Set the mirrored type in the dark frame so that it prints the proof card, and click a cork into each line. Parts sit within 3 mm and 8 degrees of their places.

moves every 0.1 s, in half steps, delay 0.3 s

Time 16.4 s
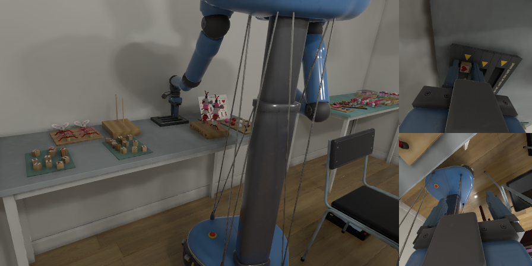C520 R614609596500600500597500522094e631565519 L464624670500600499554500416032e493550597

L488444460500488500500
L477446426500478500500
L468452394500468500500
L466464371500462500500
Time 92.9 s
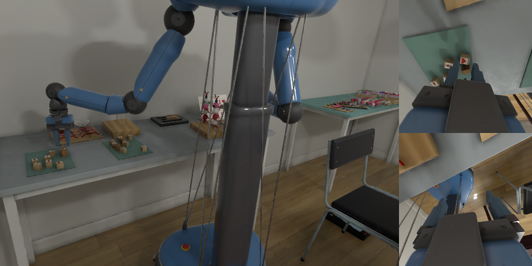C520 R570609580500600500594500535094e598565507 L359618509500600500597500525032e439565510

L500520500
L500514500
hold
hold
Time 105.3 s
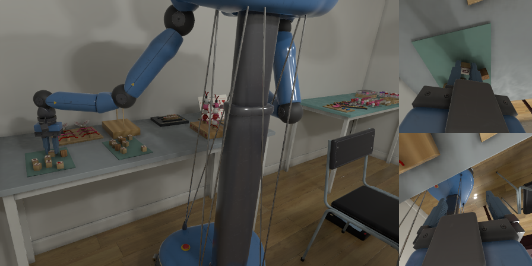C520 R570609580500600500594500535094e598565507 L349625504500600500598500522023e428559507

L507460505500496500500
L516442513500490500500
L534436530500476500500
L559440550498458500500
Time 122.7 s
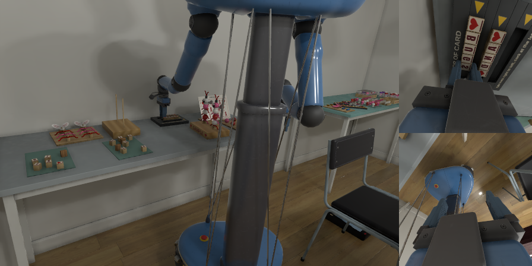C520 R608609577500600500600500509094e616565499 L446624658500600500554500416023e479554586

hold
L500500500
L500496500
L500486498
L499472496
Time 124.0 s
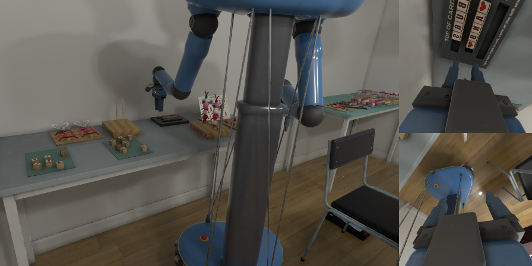C520 R608609577500600500600500509094e616565499 L440607637499600501567501426032e481565570

L453492371505470507500
L452494369505468507500
L451494371503468507500
L451496375501470506500
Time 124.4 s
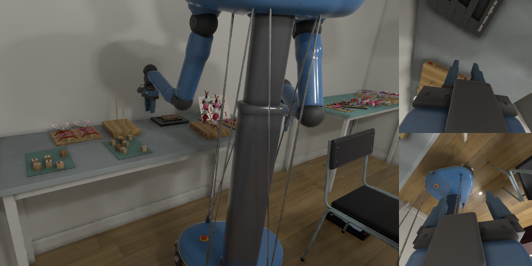C520 R608609577500600500600500509094e616565499 L430604609495600506582507443032e486572551

L455498390499472504500
L462498409500476502500
L473498439500484502500
L484500463498490502500
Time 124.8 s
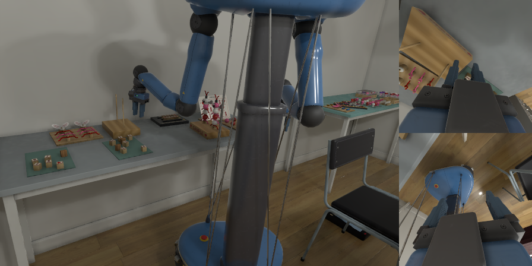C520 R608609577500600500600500509094e616565499 L420603582490599506592512463032e490575541

L491500482498494500500
hold
hold
hold
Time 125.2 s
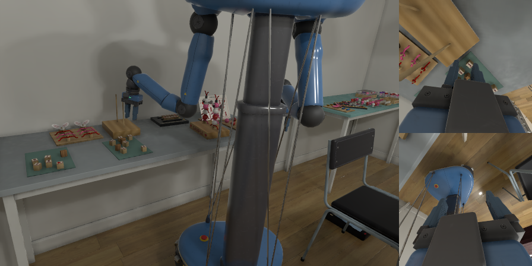C520 R608609577500600500600500509094e616565499 L416602572489599505595512472032e490575539

B499503504
B497512517
B494522531
B492529540
B493529539
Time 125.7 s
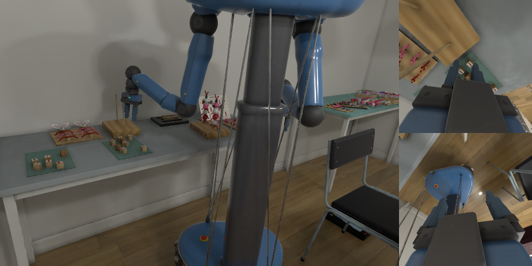C520 R607609578500600500599500510094e614565499 L415602571489599505595512473032e487575537

B495522530
B497510514
hold
hold
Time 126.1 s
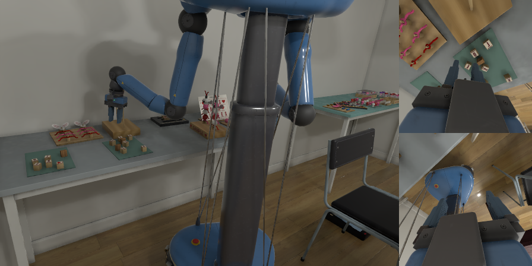C520 R587609578500600500598500522094e604565501 L397603548489599504598512484032e474575524

hold
hold
hold
hold
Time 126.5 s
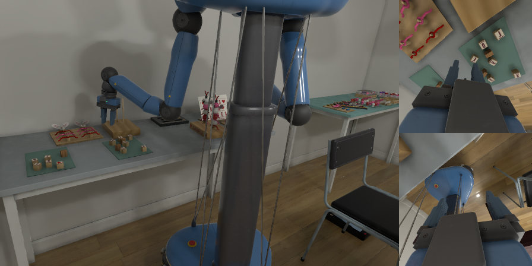C520 R587609578499600500597501523094e604565501 L397602547488599504598512485032e474575524

hold
hold
hold
L496500487500496500500
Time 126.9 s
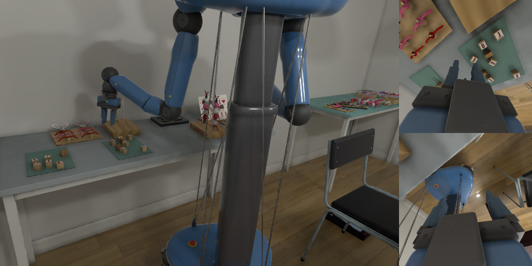C520 R585609578500600500597500523094e604565501 L396603546489599504598512485032e474575523

L487502470500492500500
L477502442500484498500
L471502416498476498500
L464500391498468498500
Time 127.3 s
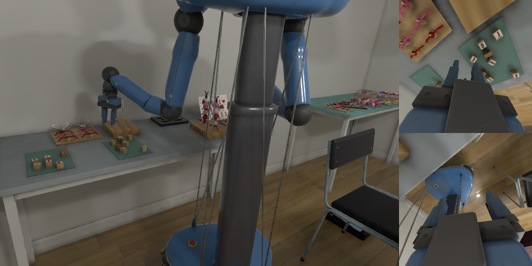C520 R586609578500600500597500523094e604565501 L396602544488599503598512487032e474575523

L459502376499464496500
L456504368499462494500
L456508370499462492500
L460514378500464490500
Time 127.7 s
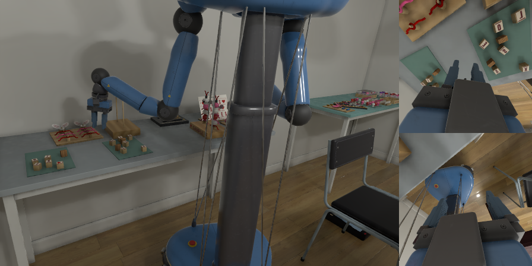C520 R586609578500600500597500523094e604565501 L389603524490599501599510508032e467574519

L467520390502468490500
L472524407501472494500
L476530423499476496500
L480536444498484498500
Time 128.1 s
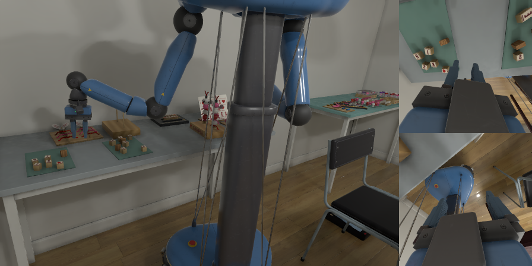C520 R586609578500600500597500523094e604565501 L380606496497600500594503535032e455569511

L484540461500490500500
L489534480500494502500
L497524493
L500512498
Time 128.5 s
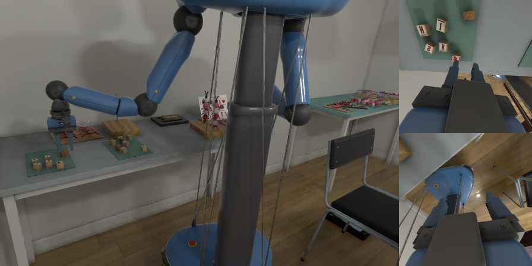C520 R586609578500600500597500523094e604565501 L375613480501600501587499549032e449566505

hold
hold
hold
hold
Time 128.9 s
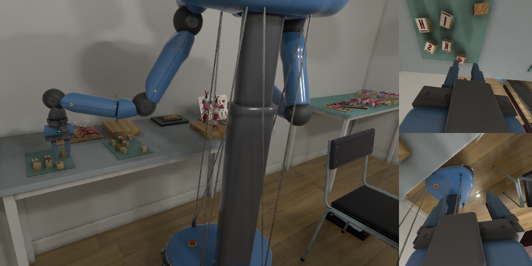C520 R586609578500600500597500523094e604565501 L374618478500600500586500550032e449566505

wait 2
L496500497
L493502495
L489504492
L489506492500502500500
L493508495
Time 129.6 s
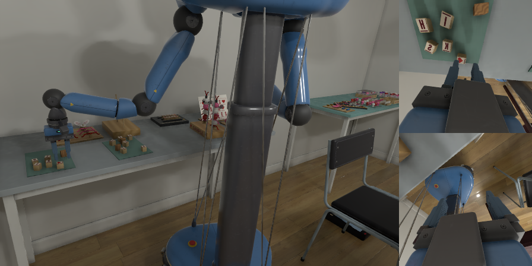C520 R586609578500600500597500523094e604565501 L373618478500600500586500550032e448565504

L498514498
L500520500
L500524500
L500522500
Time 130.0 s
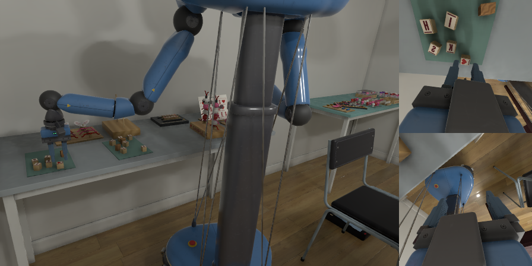C520 R586609578500600500597500523094e604565501 L372620476500600500587500550032e447564503

L500514500
L500506500
hold
hold
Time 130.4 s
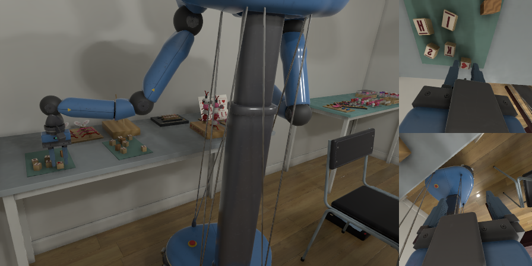C520 R586609578500600500597500523094e604565501 L372624476500600500587500550032e447564503

hold
hold
L500500500498500500486
hold
L500500500500500500500
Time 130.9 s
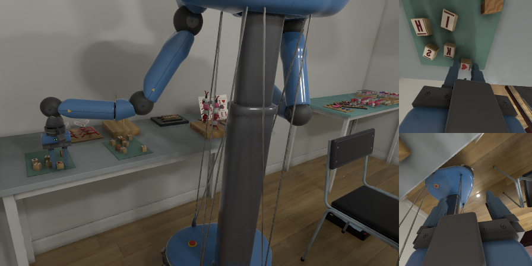C520 R586609578500600500597500523094e604565501 L371625476500600500587500550032e447564503

hold
hold
hold
L500496500500500500494
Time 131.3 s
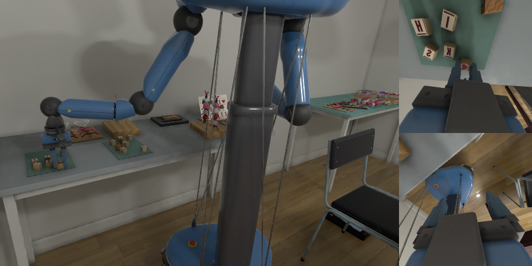C520 R586609578500600500597500523094e604565501 L371625476500600500587500550023e447564504

L500484500
L502470502
L510452516500504500500
L519438535500510500500
L532438568500518500500
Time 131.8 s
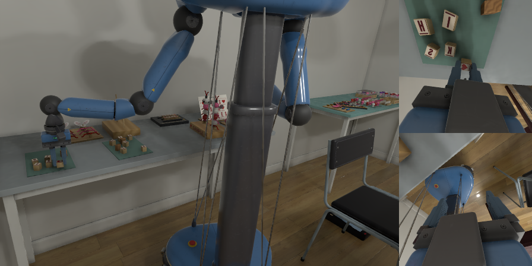C520 R586609578500600500597500523094e604565501 L371621477500600500587500550023e447564504

L545446598500526502500
L552460618499532508500
L557470626498536512500
L563478629500536512500
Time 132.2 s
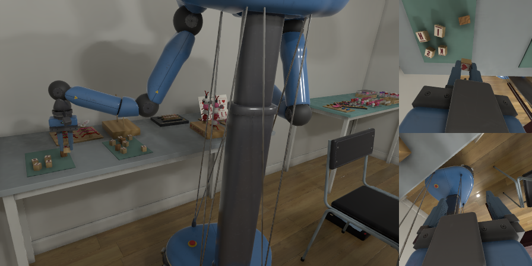C520 R586609578500600500597500523094e604565501 L378608491498600499593502538023e455569510

L564484632500534510500
L566490632503534509500
L566492632503534507500
L564492634503532505500
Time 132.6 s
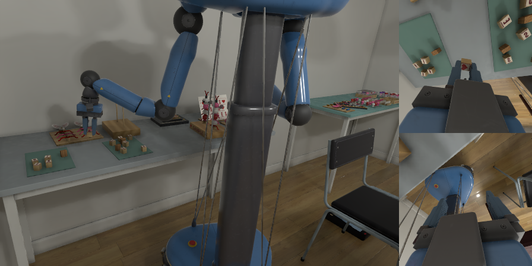C520 R586609578500600500597500523094e604565501 L391603519488599499599512512023e472575519

L560494637504532501500
L557496639506532499500
L555496638506532499500
L551496642504534499500
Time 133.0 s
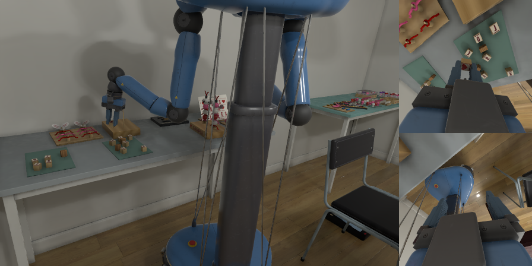C520 R586609578500600500597500523094e604565501 L405601549485599504598515487023e482576522

L549498641502534498500
L549500641501532496500
L549502641499532494500
L551504642495534493500
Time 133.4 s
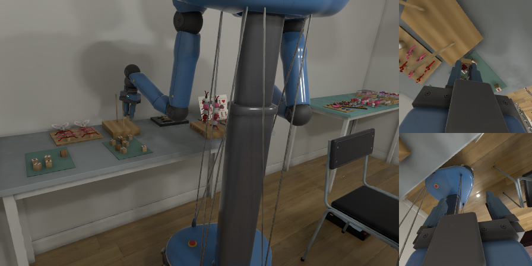C520 R586609578500600500597500523094e604565501 L417600580487599509592515464023e480575527

L553506640493536493500
L556510634489536492500
L554514632487534492500
L545516628489532492500
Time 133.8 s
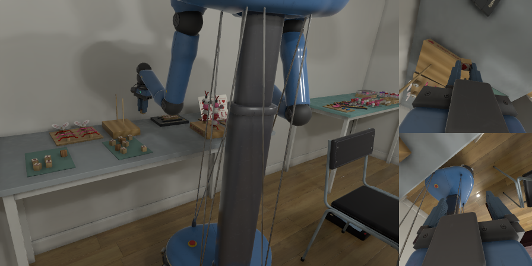C520 R586609578500600500597500523094e604565501 L428601610494600507580509441023e473571544

L536520621495528495500
L526526607500522498500
L518532590502518500500
L514536567502514500500
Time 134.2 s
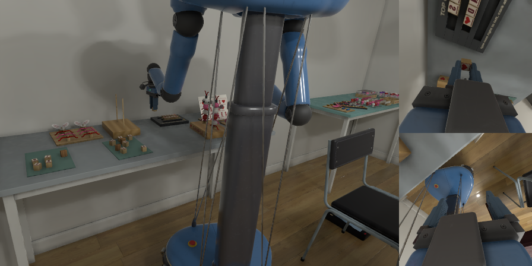C520 R586609578500600500597500523094e604565501 L437605638500600499564499423023e469560566

L509540546502510500500
L506534525502506500500
L502524510
L499512504
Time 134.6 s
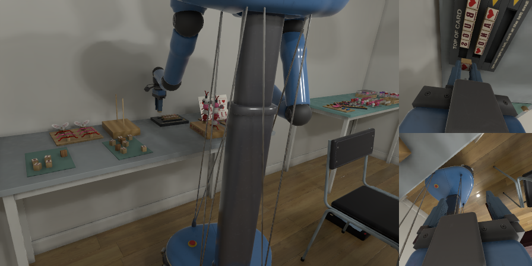C520 R586609578500600500597500523094e604565501 L440613654500600499555499417023e467550579

L500504500
hold
hold
hold
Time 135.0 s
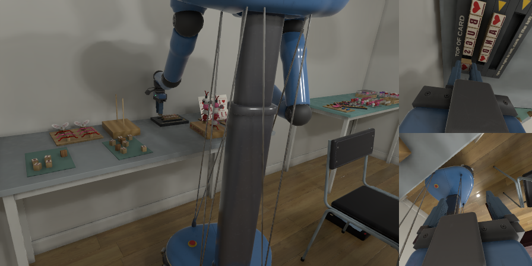C520 R586609578500600500597500523094e604565501 L441617655500600500554500416023e467549580

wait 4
L498498500
hold
hold
hold
L502506500
L502512498
L502518498
L500522500
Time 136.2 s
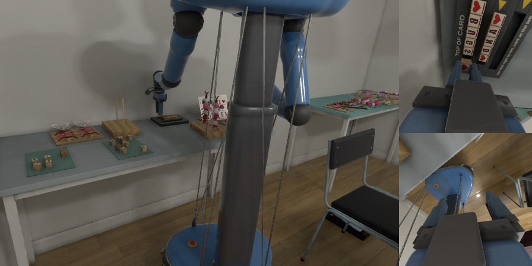C520 R586609578500600500597500523094e604565501 L441617655500600500554500416023e467549580

L502522502
L504518503
L504512503
L504506503
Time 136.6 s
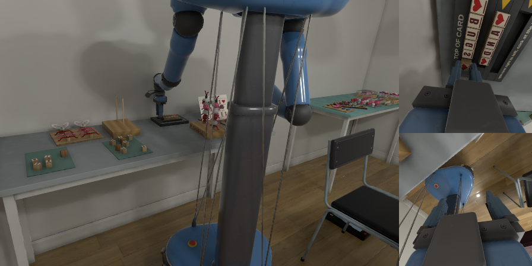C520 R586609578500600500597500523094e604565501 L441622655500600500554500416023e467548581

L504502503
hold
hold
hold
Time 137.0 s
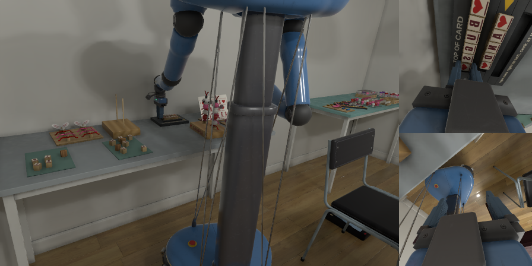C520 R586609578500600500597500523094e604565501 L442624656500600500554500416023e467547582

L500498500500500500510
L500498500500500500509
L500500500
hold
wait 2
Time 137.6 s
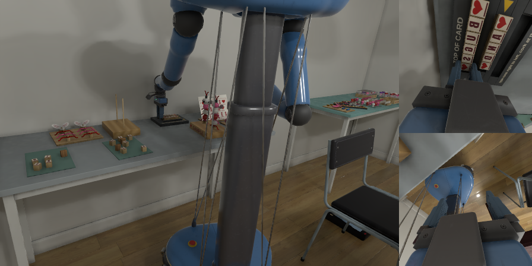C520 R586609578500600500597500523094e604565501 L442624656500600500554500416032e467547582

L500492500
L500478500
L498462490
L494450473500502500500
L486448445
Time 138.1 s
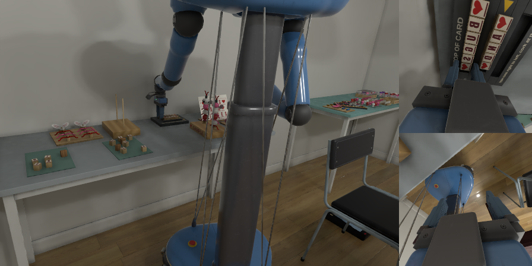C520 R586609578500600500597500523094e604565501 L442622656500600500554500416032e467548582

L479452416
L472460392500502500500
L467470373
L461478362502502502500
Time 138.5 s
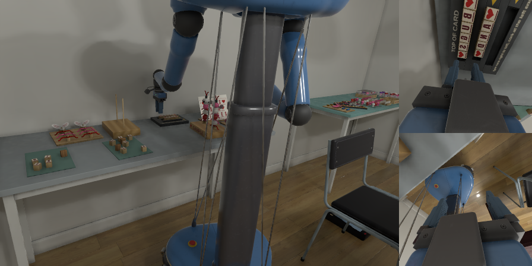C520 R586609578500600500597500523094e604565501 L440612647500600500553500415032e469558570

L453480363507504505500
L444482364509504507500
L442486365507502509500
L440490363504502511500
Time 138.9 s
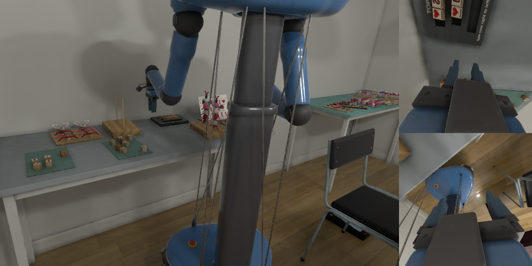C520 R586609578500600500597500523094e604565501 L432605619498600503552503415032e472570548

L443492361502502510500
L443494361499502508500
L441496361497502508500
L437496363495500507500
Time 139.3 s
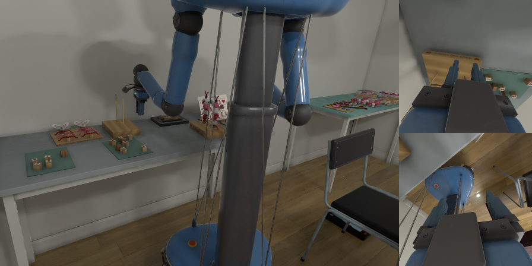C520 R586609578500600500597500523094e604565501 L419602589491599509549512414032e478575530

L432498364493500505500
L428500367491500503500
L423502369490500500500
L421504370490500498500
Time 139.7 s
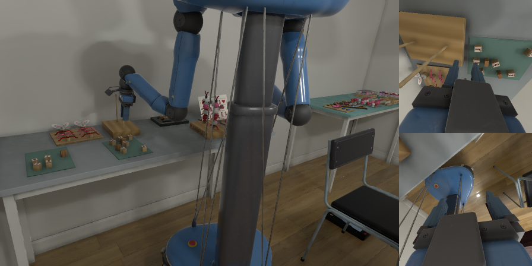C520 R586609578500600500597500523094e604565501 L406601559486599508548513413032e480576523

L419504372493500495500
L419506372493500493500
L421508372496500489500
L426512375498502486500
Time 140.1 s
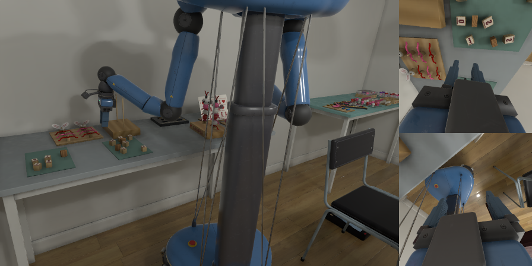C520 R586609578500600500597500523094e604565501 L390601530488599502548508413032e468574520

L431516382498502488500
L438522395497500491500
L444530408499500496500
L451536424
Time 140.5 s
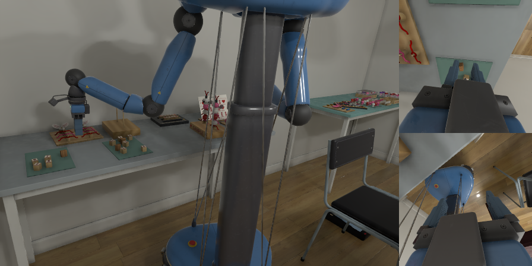C520 R586609578500600500597500523094e604565501 L373604503497600501547502412032e449566512

L465542442
L476542460
L487534480
L495522493
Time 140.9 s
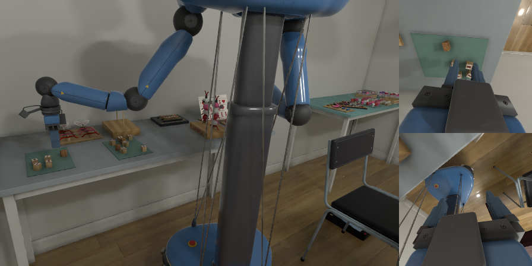C520 R586609578500600500597500523094e604565501 L362611484501600500547500412032e438559504

L498510498
hold
hold
hold
